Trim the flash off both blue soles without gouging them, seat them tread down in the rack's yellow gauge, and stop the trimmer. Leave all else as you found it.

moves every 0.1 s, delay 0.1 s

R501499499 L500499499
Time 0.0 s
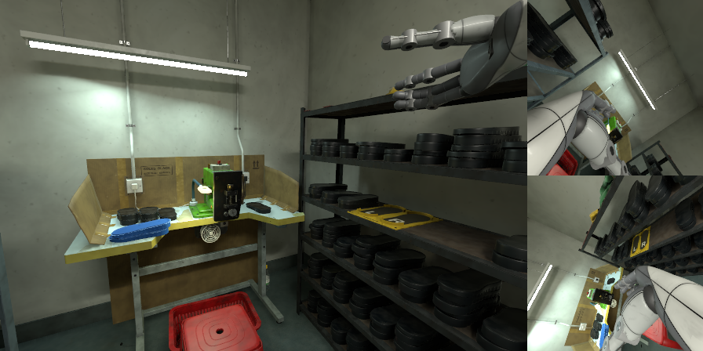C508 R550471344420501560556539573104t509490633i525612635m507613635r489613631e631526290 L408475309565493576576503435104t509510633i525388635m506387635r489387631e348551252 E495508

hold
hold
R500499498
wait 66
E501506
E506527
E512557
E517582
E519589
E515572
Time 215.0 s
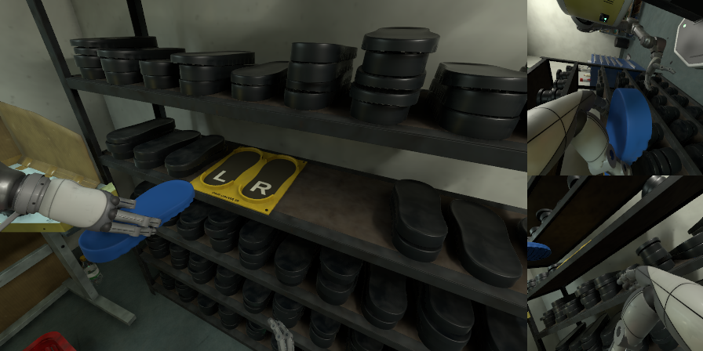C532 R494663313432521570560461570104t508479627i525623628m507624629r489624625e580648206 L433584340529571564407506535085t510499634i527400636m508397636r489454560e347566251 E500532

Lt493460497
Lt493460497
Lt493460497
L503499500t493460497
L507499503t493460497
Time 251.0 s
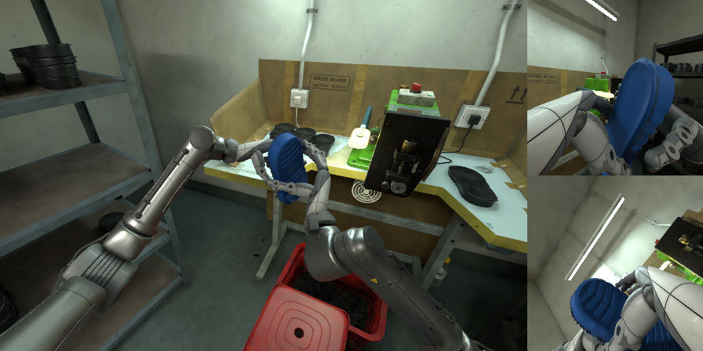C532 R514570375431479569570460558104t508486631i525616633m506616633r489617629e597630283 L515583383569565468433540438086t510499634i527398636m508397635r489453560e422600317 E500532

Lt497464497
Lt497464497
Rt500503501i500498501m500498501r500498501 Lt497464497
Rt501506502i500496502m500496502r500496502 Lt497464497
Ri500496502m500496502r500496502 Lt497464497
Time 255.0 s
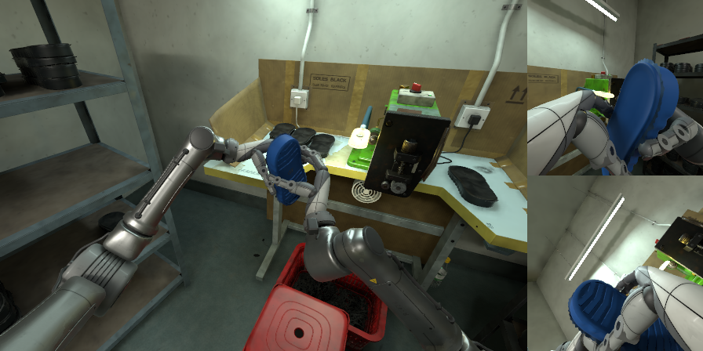C532 R514570375431479569570460558081t510497635i525594636m507594636r489595631e596630283 L515583383569565468433540438104t509509633i526392636m507388636r489456566e422600317 E500532

Rt498529502 Lr500500503
Rt498529502
Rt498529502 L498498500
Rt498529502 L494496504
R500499499t498529502 L488493509
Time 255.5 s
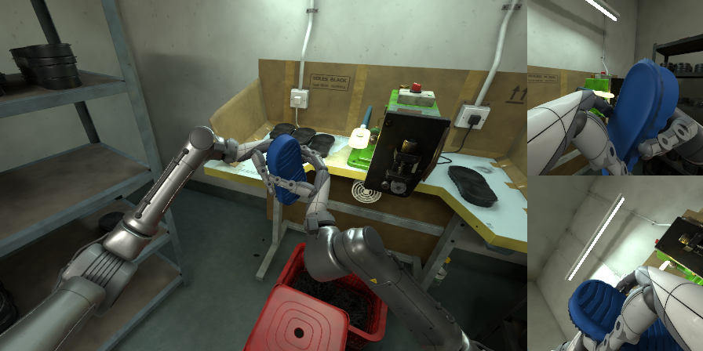C532 R514570375431479569570460558081t510497635i525594636m507594636r489595631e596630283 L515583383569565468433540438104t509510633i525389635m507387635r489457571e422600317 E500532

R501501499t498529502 L479489516
R505507501500503496500t498529502 L473487520
R515523506501510488500t498529502 L477490515
R525538510502516481500t498529502 L485494506
R531546513502519478500t498529502 L492497500
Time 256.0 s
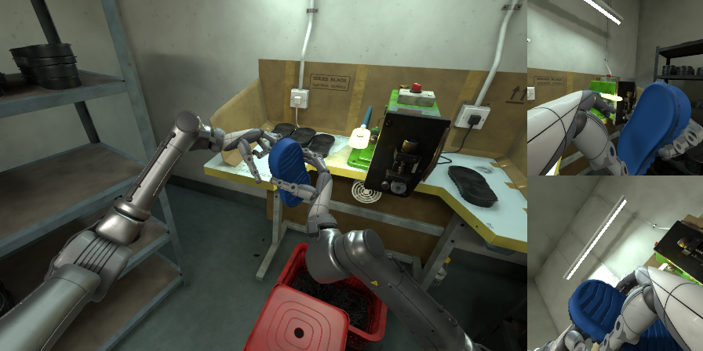C532 R517574376434484573571454554081t510497635i525594636m507594636r489595631e598630281 L505578390569565468433541438104t509510633i525389635m507387635r489457571e420593320 E500532

R533548514502520477500t498529502 L494497499
R534549515501520476500t498529502 L493498498
R534548515500519475500t498529502 L493498498
R535546515500518475500t498529502 L493498498
R536544516500518475500t498529502 L493498498
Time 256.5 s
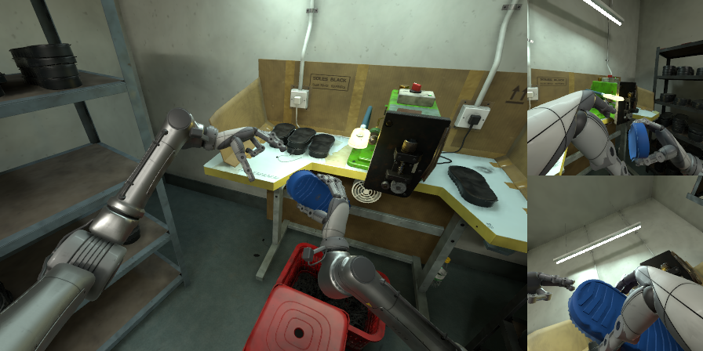C532 R535601385460504591559425529081t510497635i525594636m507594636r489595631e603633271 L501578391569565468433540438104t509510633i525389635m507387635r489457571e417593319 E500532

R536543516499517475500t498529502 L493498498
R537541516498517474500t498529502 L494498498
R538540515498516473500t498529502 L494498498
R538538515499515473500t498529502 L494498498
R538536515499514472500t498529502 L494498498
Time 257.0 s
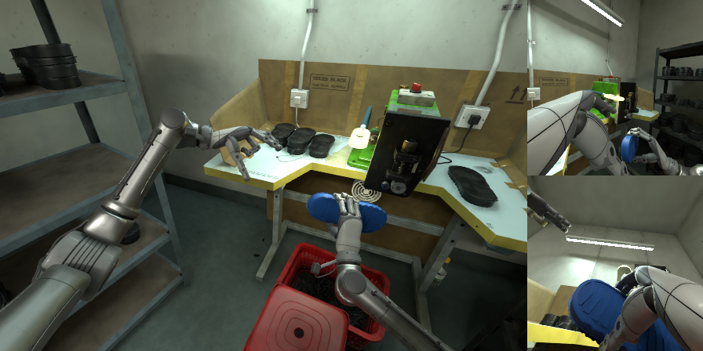C532 R555624394494516599525405517081t510497635i525594636m507594636r489595631e605633269 L498577390569565468433540438104t509510633i525389635m507387635r489457571e415593319 E500532

R537534515498513472500t498529502 L495498498
R538532514498512472500t498529502 L495498498
R537531513498511472500t498529502e501492514 L495498498
R538529513499511471500t498529502e499492517 L495498498
R536524515499510472500t498529502e496492519 L495498499
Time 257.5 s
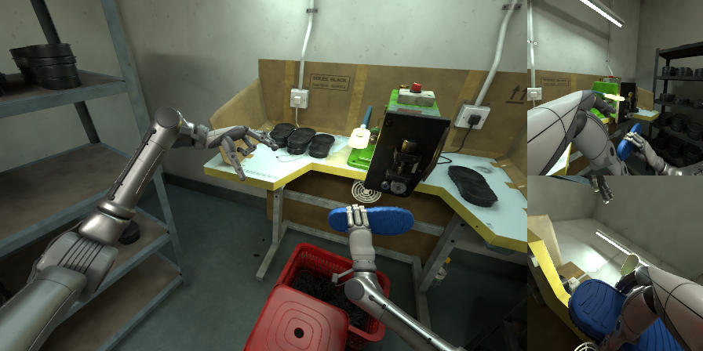C532 R576642402524513596480404518081t510497635i525594636m507594636r489595631e606630273 L495577390569565468433540438104t509510633i525389635m507387635r489457571e414593318 E500532

R530514519499508479500t498529502 L495498499
R522503522499505486500t498529502 L495498498
R513496519t498529502m499491499
R506493513t498529502 L498499498
R501494506t498529502
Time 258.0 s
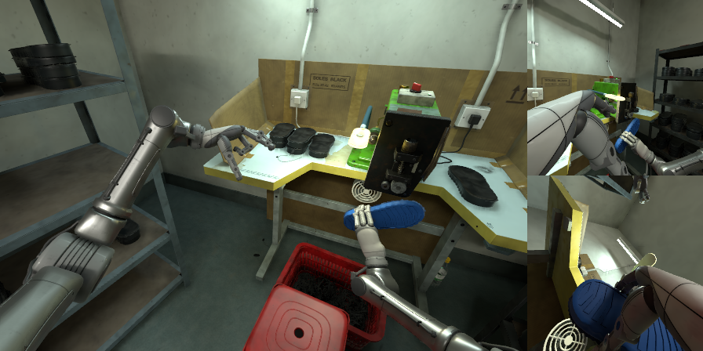C532 R591648412538503593452415522081t510497635i525594636m507594636r489595631e603626283 L493576390569565468433540438104t509510633i525389635m507387635r489457571e413593318 E500532

Rt498529502
Rt498529502 L499499499
R499498499500500499500t498529502
Rt498529502
R500498499t498529502
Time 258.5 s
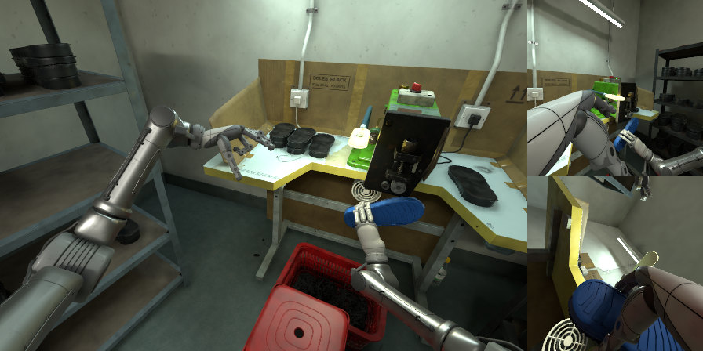C532 R591647414538503593452415523081t510497635i525594636m507594636r489595631e603625284 L493576390569565468433540438104t509510633i525389635m507387635r489457571e412593318 E500532

Rt498529502
Rt498529502m500491499
Rt498529502
Rt498529502
Rt498529502
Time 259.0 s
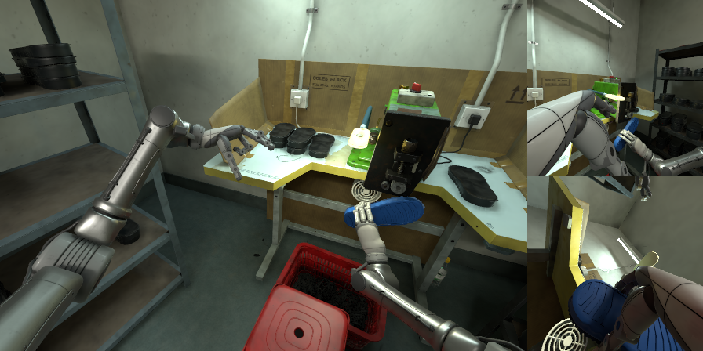C532 R592647414538503593451416523081t510497635i525594636m507594636r489595631e603625284 L493576390569565468433540438104t509510633i525389635m507387635r489457571e412593318 E500532

Rt498529502
Rt498529502
Rt498529502
Rt498529502
Rt498529502
